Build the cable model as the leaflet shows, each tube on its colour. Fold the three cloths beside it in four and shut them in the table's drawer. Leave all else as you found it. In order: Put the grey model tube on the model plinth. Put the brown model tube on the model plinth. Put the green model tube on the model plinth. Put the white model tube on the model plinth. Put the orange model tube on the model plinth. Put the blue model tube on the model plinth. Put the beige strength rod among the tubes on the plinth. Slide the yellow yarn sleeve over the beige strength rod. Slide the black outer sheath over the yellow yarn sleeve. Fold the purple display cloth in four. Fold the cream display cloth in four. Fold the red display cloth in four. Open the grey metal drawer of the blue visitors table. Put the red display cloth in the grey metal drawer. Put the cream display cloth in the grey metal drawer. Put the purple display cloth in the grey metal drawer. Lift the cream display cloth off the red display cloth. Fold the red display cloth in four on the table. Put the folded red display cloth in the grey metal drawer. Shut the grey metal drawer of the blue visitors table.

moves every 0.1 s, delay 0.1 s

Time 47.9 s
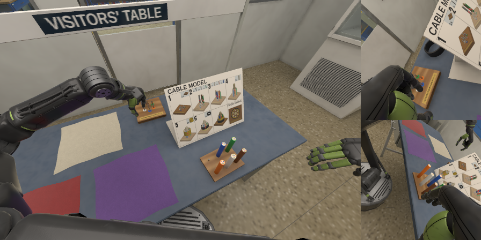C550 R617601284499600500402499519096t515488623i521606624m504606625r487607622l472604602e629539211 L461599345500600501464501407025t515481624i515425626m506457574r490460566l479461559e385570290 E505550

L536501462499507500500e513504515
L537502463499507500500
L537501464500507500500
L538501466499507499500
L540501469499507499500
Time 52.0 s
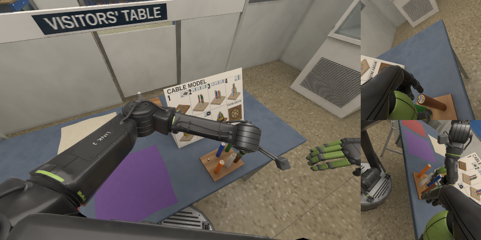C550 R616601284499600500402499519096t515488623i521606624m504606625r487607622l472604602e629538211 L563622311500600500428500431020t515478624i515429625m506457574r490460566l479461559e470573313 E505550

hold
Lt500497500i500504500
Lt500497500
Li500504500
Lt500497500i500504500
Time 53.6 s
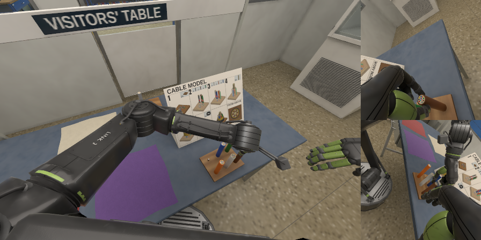C550 R616601284499600500402499519096t515488623i521606624m504606625r487607622l472604602e629538211 L563622311500600500428500431006t515469624i515439625m507456570r490460562l479460555e470573313 E505550

Lm500500497l500500498
Lm500500497r500499497l500499498
Li502516494m500500497r500499497l500499498
hold
L499495499m500500497r500499498l500499499
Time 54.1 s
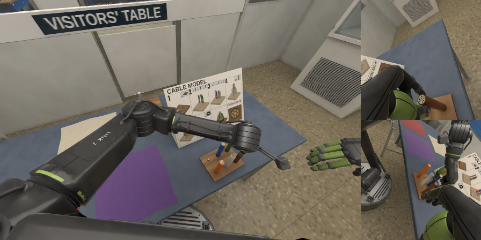C550 R616601284499600500402499519096t515488623i521606624m504606625r487607622l472604602e629538211 L563622311500600500428500431006t515469624i516440625m507456565r490459558l478459552e470573313 E505550

L499490500
L499485500
L499481499t502484495i502515495m500499499r499499499
L499475499
L499470499e503481503
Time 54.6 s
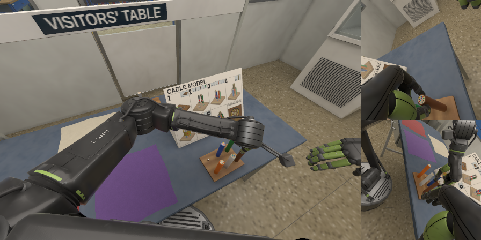C550 R616601284499600500402499519096t515488623i521606624m504606625r487607622l472604602e629538211 L563615311500600500428500431006t515469624i516440625m507456563r490458556l478458551e470569314 E505550

L499465500e502474504
L499461499e503462504
L499455499e503452503
L495453499e499450501
L481463500500498499500e485460503
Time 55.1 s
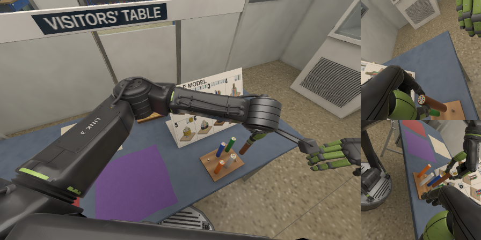C550 R616601284499600500402499519096t515488623i521606624m504606625r487607622l472604602e629538211 L563595311500600500428500431007t515469624i515440625m507455562r490458556l478458551e470548316 E505550

L464479500500496500500e472477506
L453490500500495500500e465489507
L450496499500495500500e460497507
L449499499499494500500e459500505
L450500499499494500500e460499502
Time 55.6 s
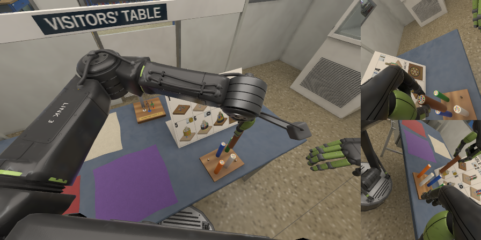C550 R616601284499600500402499519096t515488623i521606624m504606625r487607622l472604602e629539211 L543587311501600501433501426007t515469624i515440625m507455562r490458556l478458551e450542319 E505550

L451500499500494501500e459502501
L451499499500495501500e459509499
L450500500499495501500e457509496
L449500502499494501500e453505493
L450499505500494500500e453502488
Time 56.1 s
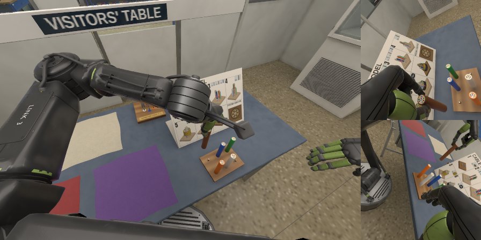C550 R616601284499600500402499519096t515488623i521606624m504606625r487607622l472604602e629538211 L519587312500600500440501420007t515469624i515440625m507455562r490458556l478458551e431544319 E505550

L451499508500494500500
L452500512500492501500
L454499517500490501500
L456499522500489500500
L457498525500488500500
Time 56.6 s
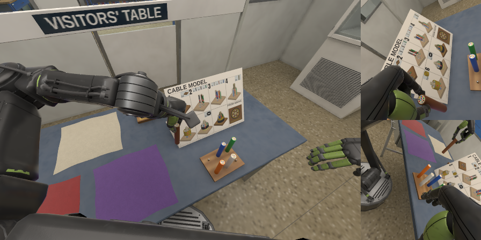C550 R617600284499600500402499519096t515488623i521606624m504606625r487607622l472604602e629539211 L492587319500600501454501411007t515469624i515440625m507455562r490458556l478458551e401546308 E505550

L460498529500487501500
L463499531500487501500e477499482
L464499533500487500500
L464498533500487500500
L464499534500487500500
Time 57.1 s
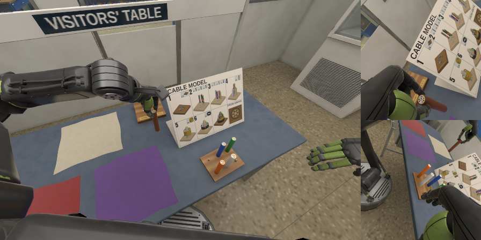C550 R617601284499600500402499519096t515488623i521606624m504606625r487607622l472604602e629539211 L474586334500600500474500404007t515469624i515440625m507455562r490458556l478458551e391547299 E505550

L466498535501487500500
L469498537501487501500
L471498540501486501500
L476499541500487500500
L479498543500488500500e510498510
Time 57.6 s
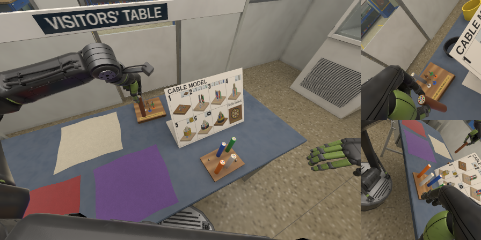C550 R617601284499600500402499519096t515488623i521606624m504606625r487607622l472604602e629539211 L456586357500600500501500400007t515469624i515440625m507455562r490458556l478458551e388549297 E505550

L483498545501490501500e515496514
L487497546501490501500e518497516
L492497546501490500500e523498519
L495497547501491500500
L496498548501491500500
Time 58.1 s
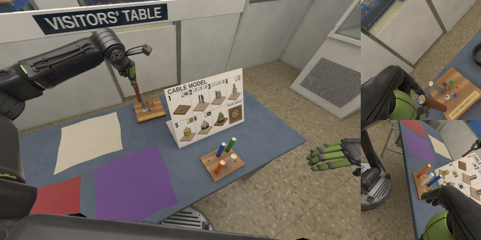C550 R617601284499600500402499519096t515488623i521606624m504606625r487607622l472604602e629539211 L449586382500600499520499402007t515469624i515440625m507455562r490458556l478458551e400548306 E505550

L497499547502491501500
L498502546502491501500
L498509541501492500500
L499521525501495500500
L500532509
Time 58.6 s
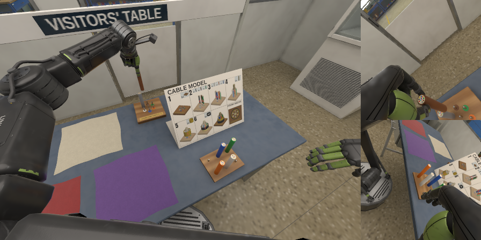C550 R617601283499600500402499519096t515488623i521606624m504606625r487607622l472604602e629538211 L448589406500600499535499406007t515469624i515440625m507455562r490458556l478458551e419550316 E505550

L499534501e501515500
L499530498e498512498
L499524498
L500520499
L500514499
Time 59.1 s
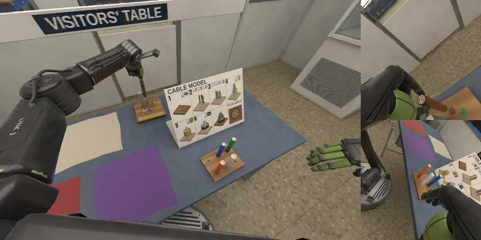C550 R617601283500600500402499519096t515488623i521606624m504606625r487607622l472604602e629538211 L448604407500600500535500406007t515469624i515440625m507455562r490458556l478458551e419556316 E505550

L500510499
L499504499
hold
hold
hold
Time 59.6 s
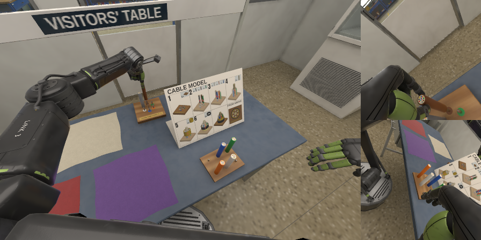C550 R617601283499600500402499519096t515488623i521606624m504606625r487607622l472604602e629538211 L448609407500600500535500406007t515469624i515440625m507455562r490458556l478458551e419558316 E505550

L499499499
L499500499
L500502498
L500503498
L499503498
L499504499
L499504499
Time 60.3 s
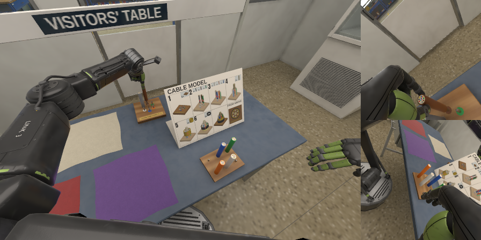C550 R617601283499600500402499519096t515488623i521606624m504606625r487607622l472604602e629538211 L449610406500600500535500406007t515469624i515440625m507455562r490458556l478458551e419559315 E505550

L499503499
L499503499
L499504499
L499504499
L499504499
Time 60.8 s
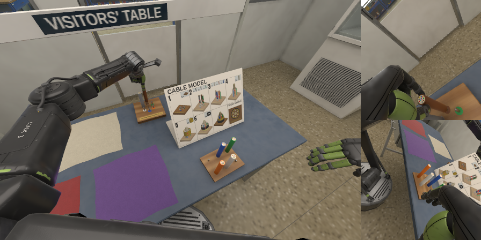C550 R617601283499600500402499519096t515488623i521606624m504606625r487607622l472604602e629538211 L449613407500600500535500406007t515469624i515440625m507455562r490458556l478458551e420560315 E505550

L499504498
L499504498
L499503499
L499503499
L499504499
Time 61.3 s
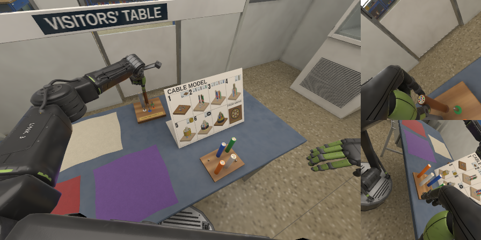C550 R617601283499600500402499519096t515488623i521606624m504606625r487607622l472604602e629538211 L449616406500600500535500406007t515469624i515440625m507455562r490458556l478458551e420561315 E505550

L499504499
L499504499
L499503499
L499503499
L499503499
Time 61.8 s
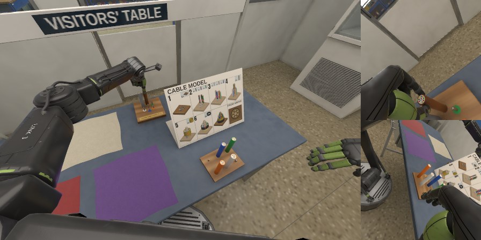C550 R617601283499600500402499519096t515488623i521606624m504606625r487607622l472604602e629538211 L449618407500600500535500406007t515469624i515440625m507455562r490458556l478458551e420563315 E505550

L499503499
L499499499
hold
hold
hold
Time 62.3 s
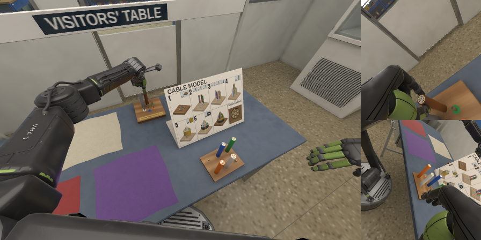C550 R617601284499600500402499519096t515488623i521606624m504606625r487607622l472604602e629538211 L449618407500600500535500406007t515469624i515439625m507455562r490458556l478458551e420563315 E505550

hold
hold
Lt501486495r500499500
Lt500493498i501507498
Lt500501500i500499500r500501500
Lt500502500i500498500r500501500
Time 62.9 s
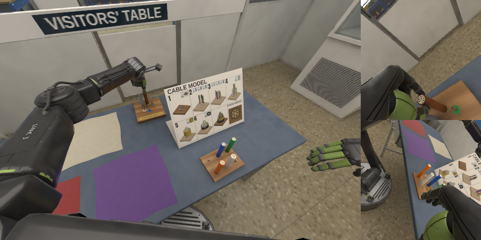C550 R617601283499600500402499519096t515488623i521606624m504606625r487607622l472604602e629538211 L449618407500600500535500406008t515470624i515439625m507455562r490457556l478458551e420563315 E505550

Lt500504500i499496500
Lt500507500i499492500m500501503r500501502l500501502
Lt500507500m500501504r500501504l501502503
Lt500503501i500495500m500501508l501502506
Lm500499505r500501506l500500504
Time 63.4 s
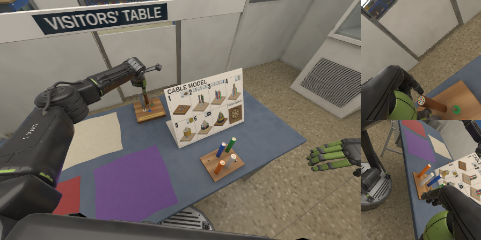C550 R617601283499600500402499519096t515488623i521606624m504606625r487607622l472604602e629538211 L449618407500600500535500406019t515477624i515430626m507456567r490459560l479460554e420563315 E505550

Lt500499500m500500503l500500503
Lm499500502r500500504l500500502
Lm499500502r500500502
Lm500500502r500500502
Lm500500502l500500501
L499495499m500500502
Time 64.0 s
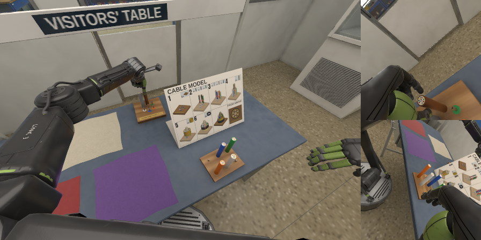C550 R617601283499600500402499519096t515488623i521606624m504606625r487607622l472604602e629538211 L449618407500600500535500406019t515476624i515429626m506456572r490460566l478460558e420563315 E505550

L499488499t500501500i500499500m500500502
L499478498m500500502l501501501
L499470497t500502500
L499469490500503499500
L498473478500508499500i500499500
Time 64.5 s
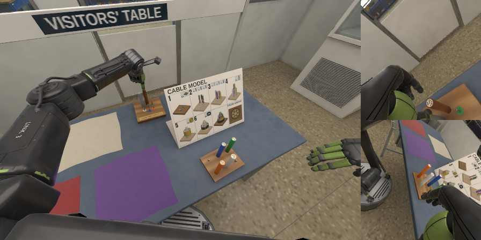C550 R617601283499600500402499519096t515488623i521606624m504606625r487607622l472604602e629538211 L449607405500600500534500406021t515478624i515428626m506457574r490460566l479461560e416558315 E505550

L498481466500513500500t500501500
L498489458500516500500t500501500e459494479
L498494455499517499500t500502500i500499500
L498495454499518499500
L500495455499518499500i500499500
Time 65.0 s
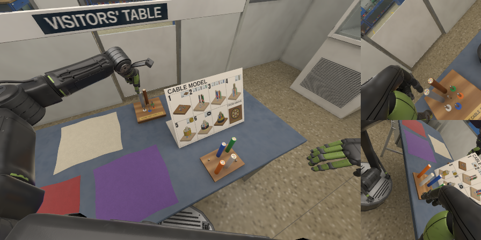C550 R617600283499600500402499519096t515488623i521606624m504606625r487607622l472604602e629538211 L448601387500600501510501401023t515479624i515427626m506457574r490460566l479461560e399555306 E505550

L502496456499517500500
L506497457499517499500t501501501i500499500
L509497457499518499500
L512498457499516499500t500501500e485497482
L516498457499513500500e487496485
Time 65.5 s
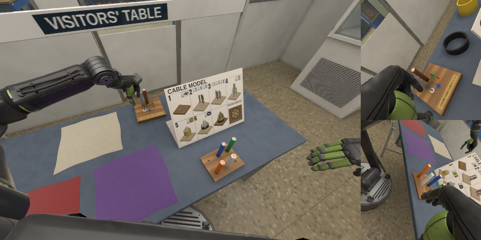C550 R617601284499600500402499519096t515488623i521606624m504606625r487607622l472604602e629539211 L451599364500600501478501402025t515481625i515426626m506457574r490460566l479461560e385556293 E505550

L522499456499510500500e494498492
L527500457499508500500e498500498
L531498459499507499500
L533501461499507499500
L535501463500507500500
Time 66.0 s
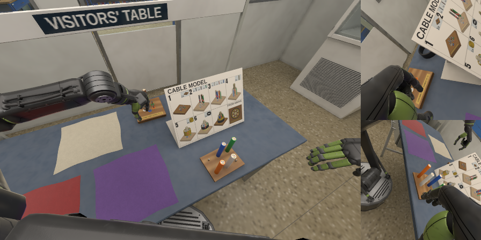C550 R617600284499600500402499519096t515488623i521606624m504606625r487607622l472604602e629539211 L466599339501600500461500408025t515481624i515425626m506457574r490460566l479461560e383555291 E505550

L535501463500506500500
L536501464499506500500
L537501466499507500500
L540502470500507500500e533502529
L543502475500507499500e540501530
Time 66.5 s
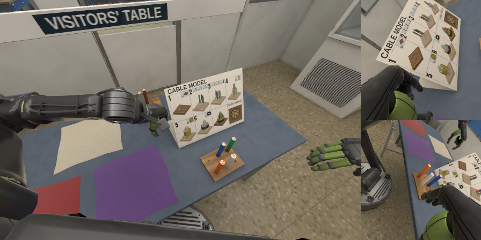C550 R617601284499600500402499519096t515488623i521606624m504606625r487607622l472604602e629539211 L486601321500600500450500413025t515481624i515425626m506457574r490460566l479461560e396557304 E505550

L546502480500507499500e547503530
L547503487500505500500e553505528
L549502493500504500500e555503524
L549503500500504500500e551501519
L549503505500503500500
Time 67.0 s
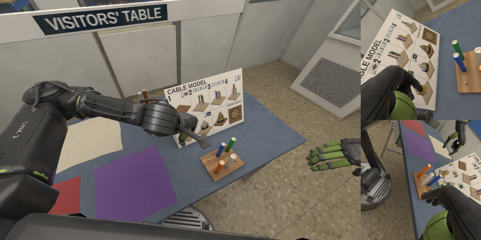C550 R617601284499600500402499519096t515488623i521606624m504606625r487607622l472604602e629539211 L512603315500600500442500418025t515481624i515425626m506457574r490460566l479461560e423558317 E505550

L548503509500503499500
L548502510500503499500
L548503511500503499500
L548503512501503499500e544500501
L548503512501503499500e545500498
